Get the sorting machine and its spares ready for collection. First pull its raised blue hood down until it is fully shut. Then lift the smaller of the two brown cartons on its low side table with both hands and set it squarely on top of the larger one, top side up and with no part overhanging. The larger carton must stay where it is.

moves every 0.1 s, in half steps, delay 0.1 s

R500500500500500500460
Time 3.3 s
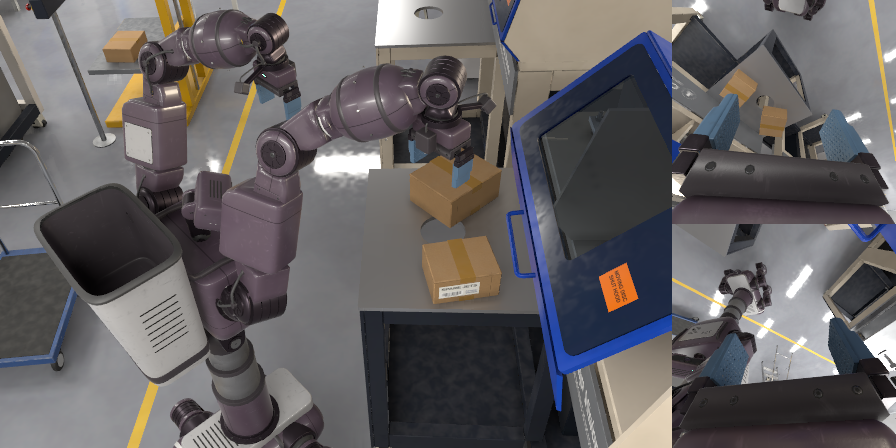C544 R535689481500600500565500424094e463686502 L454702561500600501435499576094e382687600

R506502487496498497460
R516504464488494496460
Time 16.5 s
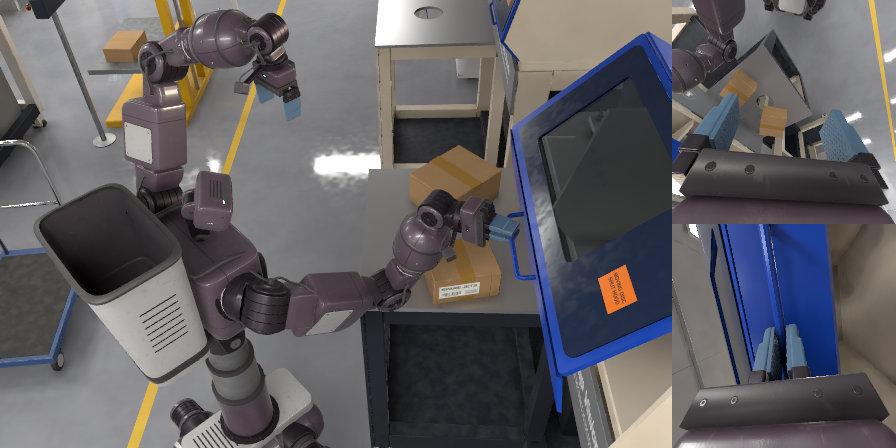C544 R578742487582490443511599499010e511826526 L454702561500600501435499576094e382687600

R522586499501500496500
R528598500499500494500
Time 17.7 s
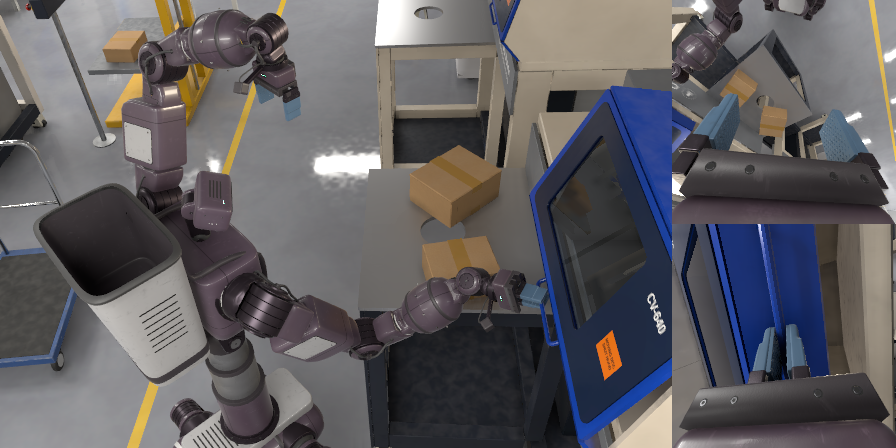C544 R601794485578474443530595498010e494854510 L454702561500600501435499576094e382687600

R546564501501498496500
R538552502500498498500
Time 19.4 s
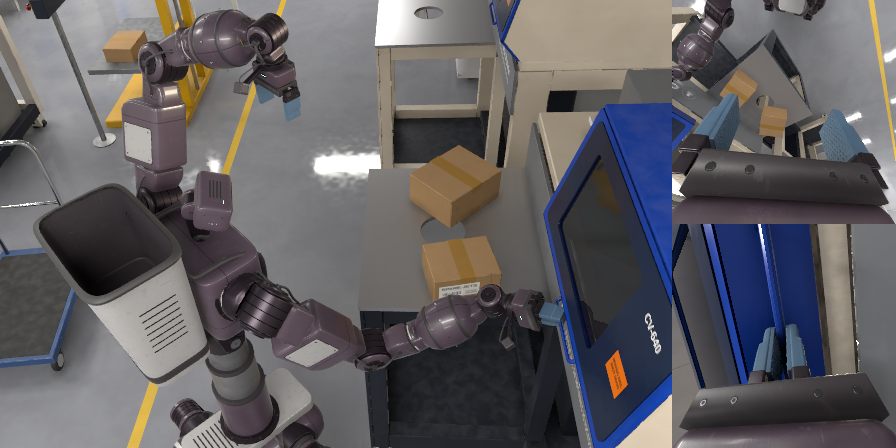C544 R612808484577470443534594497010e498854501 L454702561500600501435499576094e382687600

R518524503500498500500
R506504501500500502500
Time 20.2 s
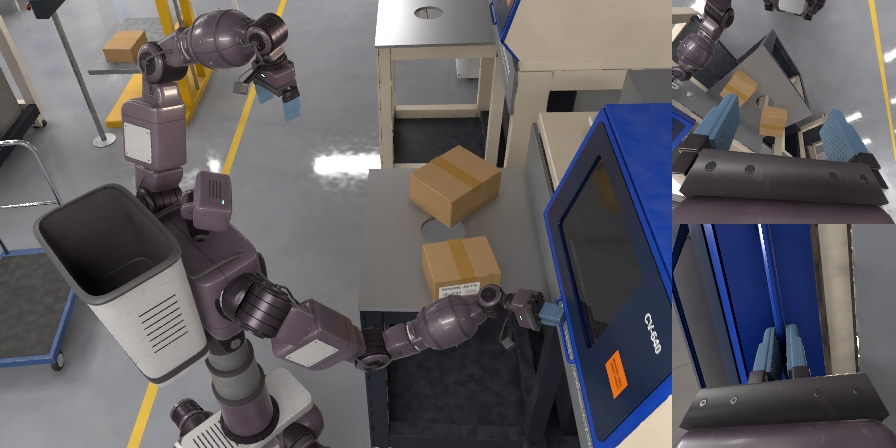C544 R612808484577470443535594497010e497854501 L454702561500600501435499576094e382687600

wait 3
R504502501500500500520 L502500500500500500460
L502500500500500500460
L502500500500500500460
hold
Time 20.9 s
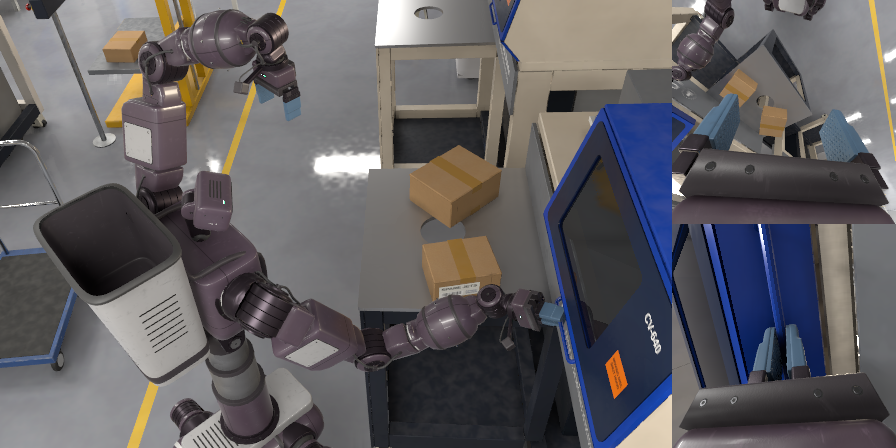C544 R612808484576470443535594497010e497854501 L454702561500600501435499576094e382687600

hold
L502500500500500500460
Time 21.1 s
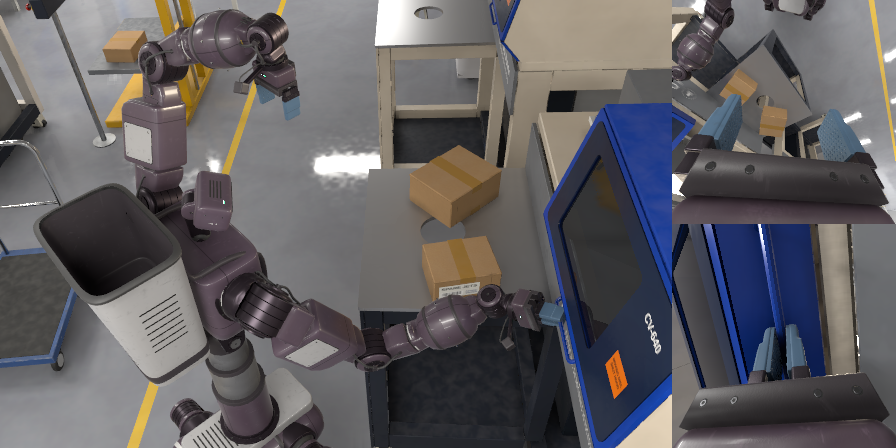C544 R612808484576470443535594497010e497854501 L454702561500600501435499576081e382687600

L502500500500500500460
L502502500500500500460
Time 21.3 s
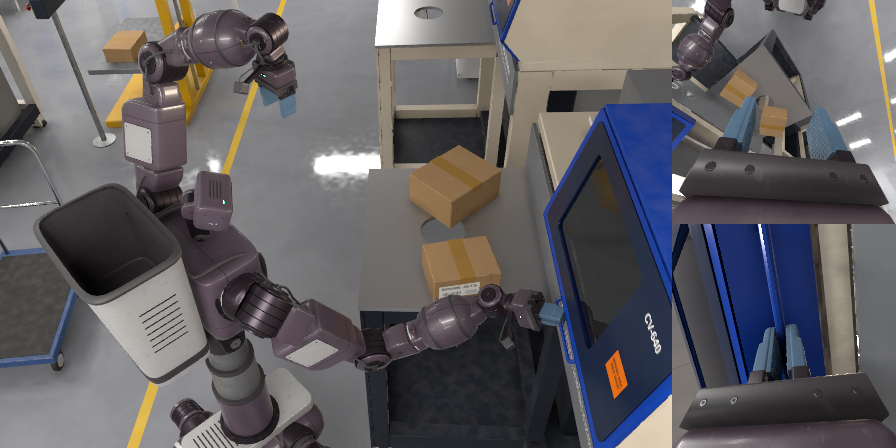C544 R613809484577470443535594497023e498854501 L454702561500600501435499576054e382687600

L500500500500500500460
R498500500 L498500500500500500462
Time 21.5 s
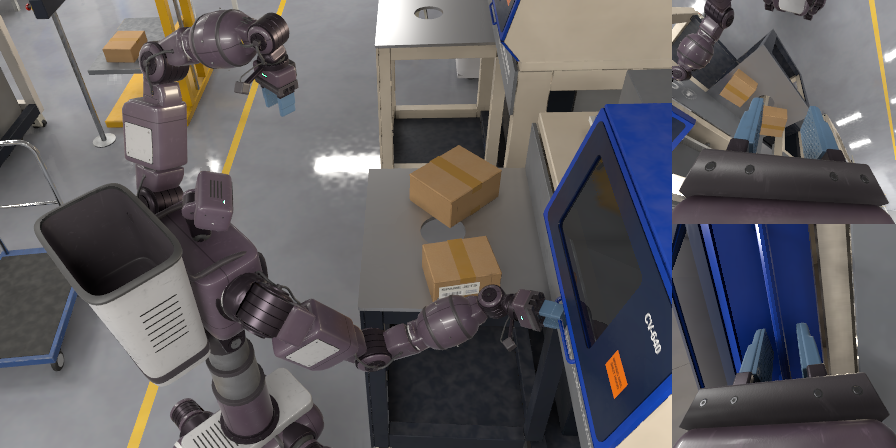C544 R613809484577470443535594497030e498854501 L455702561500600501435499576038e382687600

hold
hold
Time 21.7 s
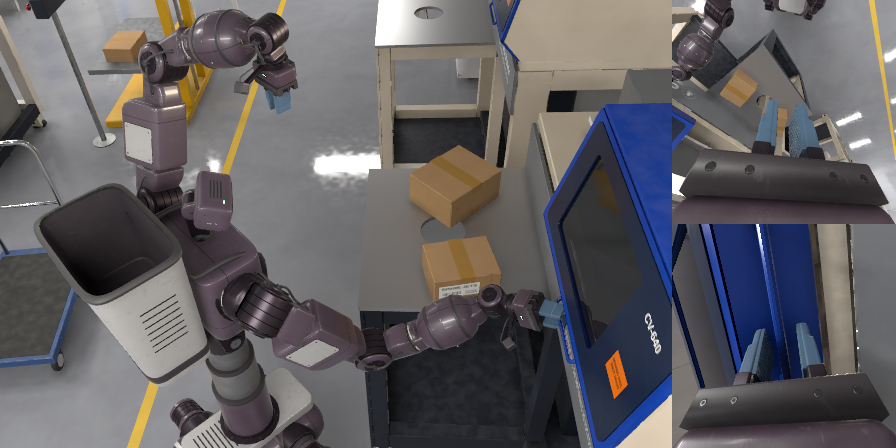C544 R613808484576470443535594497030e498854501 L454702562500600501435499576010e382687600

hold
hold
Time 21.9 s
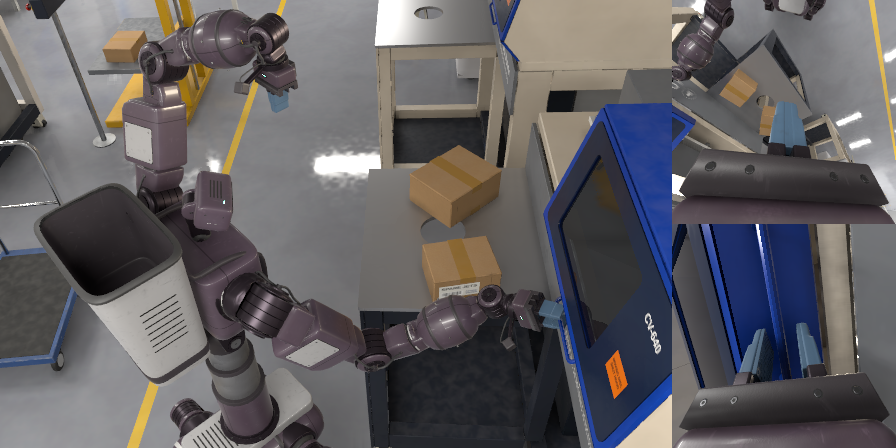C544 R613809484577470443535594497030e497854501 L454702561500600501435499576000e382687600

hold
hold
R495502503 L502500500498498500500
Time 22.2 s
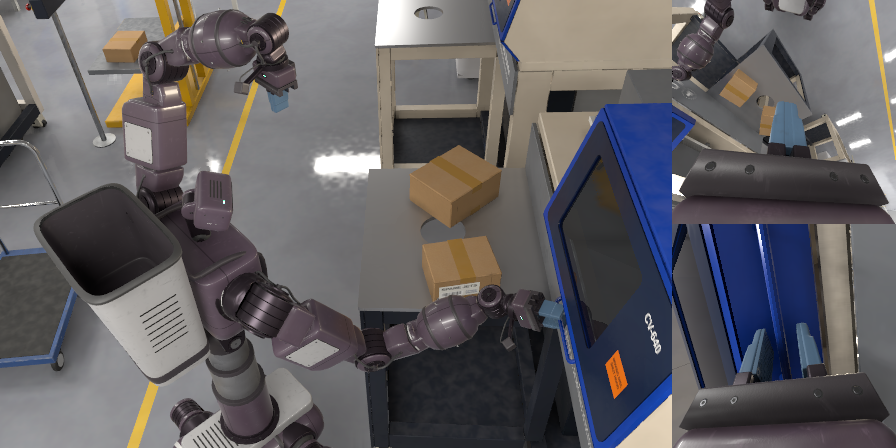C544 R613809484577470443535594497030e497854501 L454702561500600501435499576000e382687600

R486508512 L502502500495490495500
R472514524 L506504501491482491500
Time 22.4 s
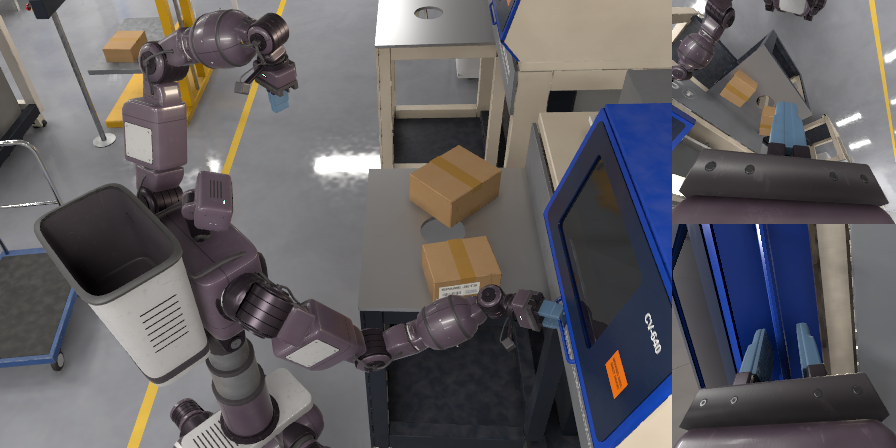C544 R612809484577470443535594497030e497855501 L455702561500600500435500576000e382687600

R456518534 L514508504488476486500
R450518537496496501500 L523512508484472485500e492508527
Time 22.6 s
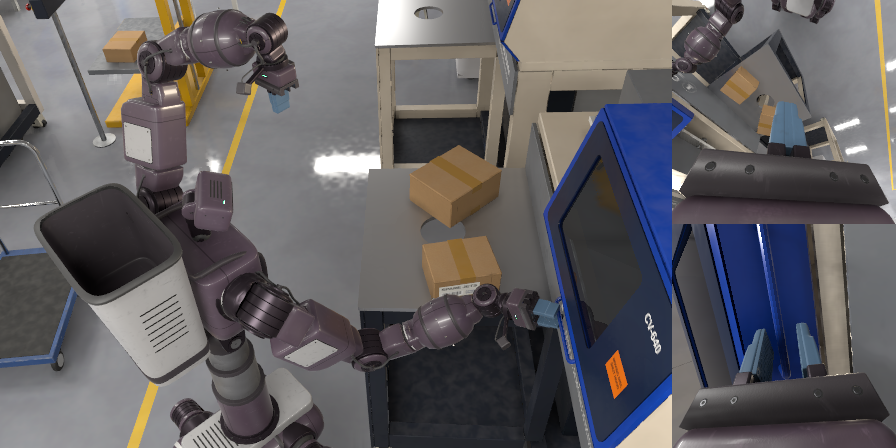C544 R609810487577470443535594497030e495856502 L455703561504600497429505571000e381687601

R458514534487488506500 L530520513482470487500e500514536
R469506532478482509500 L538524516480470487500
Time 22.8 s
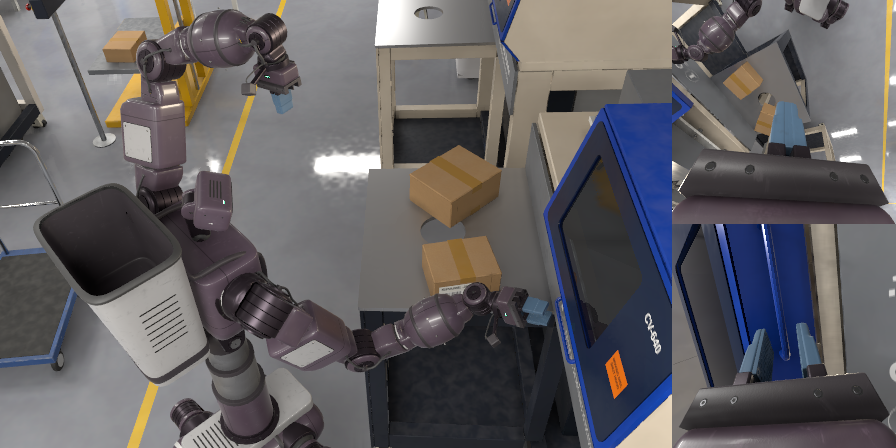C544 R604812491578470445534594496030e490859504 L458704562510599492423513563000e380687603

R475502531474478510500 L544528519480470487500
R477496531472476510500 L548532519479472489500
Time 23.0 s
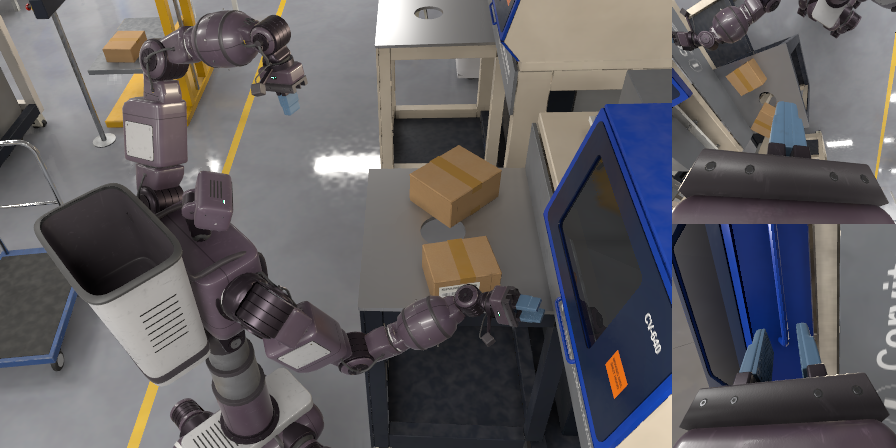C544 R601813494583468453531595490030e486862504 L462707564515598486418521553000e380689607

R477490531470474510500 L551536522479472489500
R479486533468474509500e480520458 L559540525479472489500
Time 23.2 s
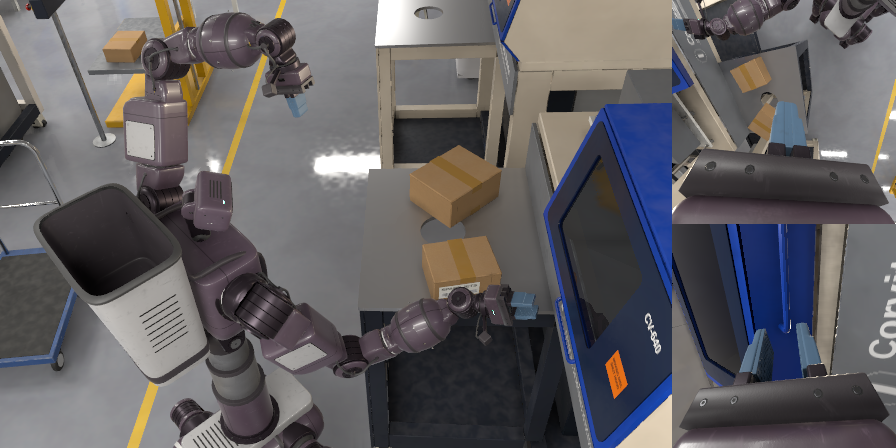C544 R599812497587467464529594484030e482864503 L467710566521596481414527543000e381690609

R478482535469474507500e493520430 L564542528479474491500
R480480535469474505500 L566544528479474493500
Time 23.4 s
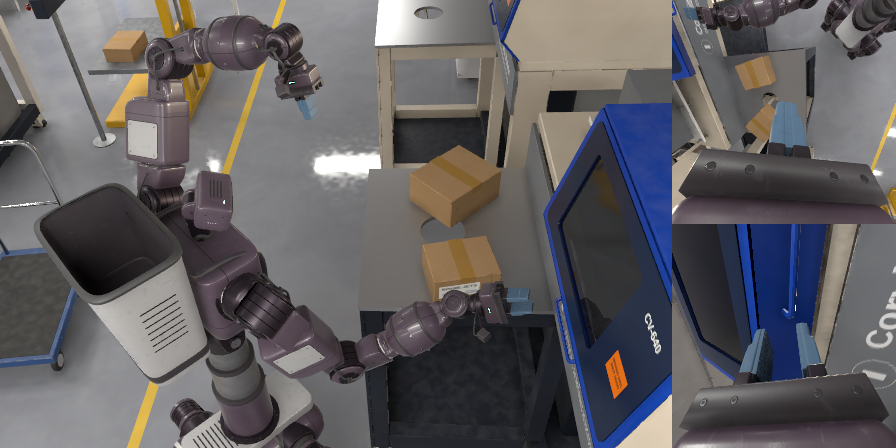C544 R596810501592467479527593474030e479867496 L475716569527593475411534529000e383693613

R480478535469474505500 L570548529477474492500e525518520
R480474539467476503500 L574552534475474492500e527520522
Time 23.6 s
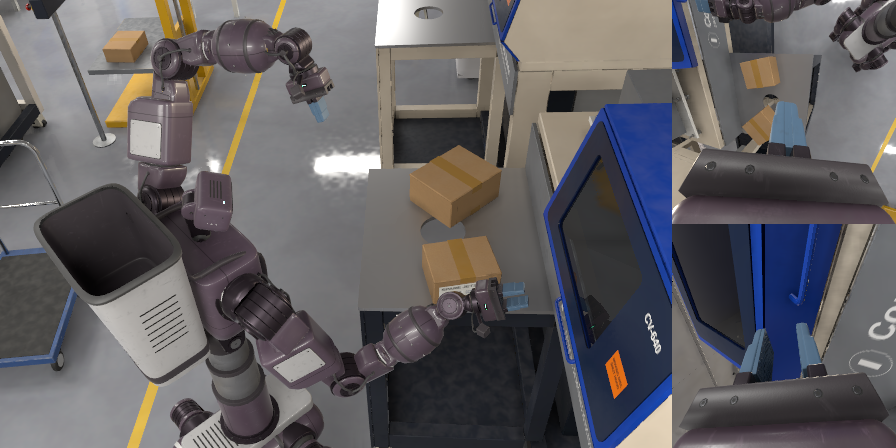C544 R594809504594467488528591469030e479868491 L480719571531591472410537521000e385694615

R480470539467474501500 L576554534475474492500
R479470541467474501500 L577554536475474492500
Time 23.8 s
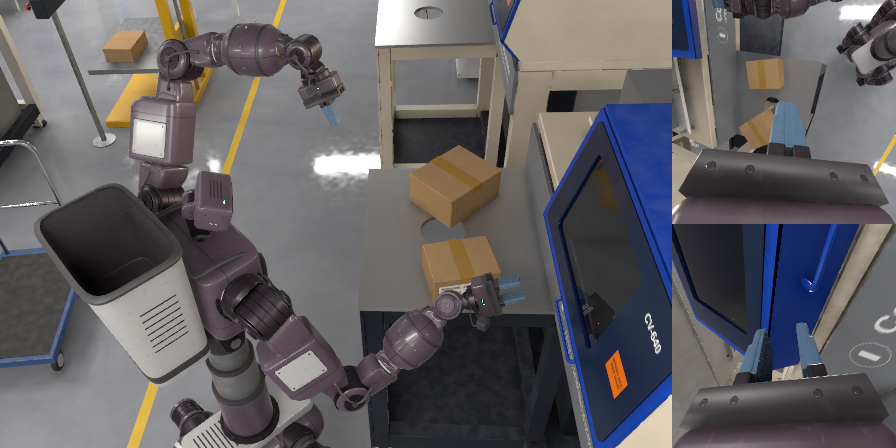C544 R592806508594467499530587461030e482867480 L487724575536587467409541509000e388696617

R482470540467474501500 L581556537475476494500
R482468540468474499500 L581558537475478494500e549536526
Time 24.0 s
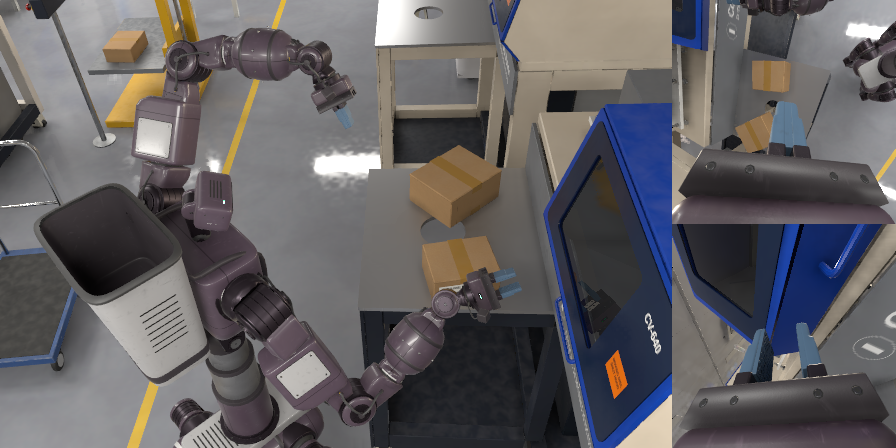C544 R590803512594468512534582455030e485865468 L495730578541583463410543497000e392699619

R482466540468474497500 L581558537472478496500e549540524
R481466542470474495500e556418399 L581558537472478496500
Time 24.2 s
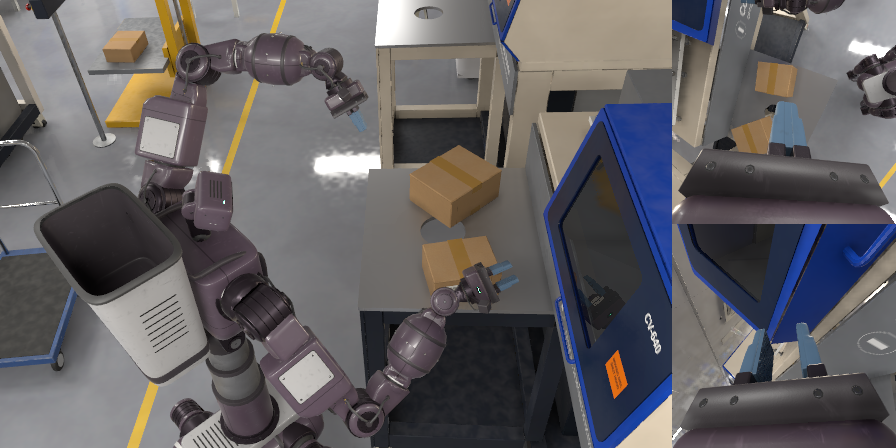C544 R588799517592470524538577449030e490860458 L504736582545579459411544487000e397703622

R482466540471474493500e561396394 L581560537472478496500
R484466538471474493500e563376396 L581562537470478495500
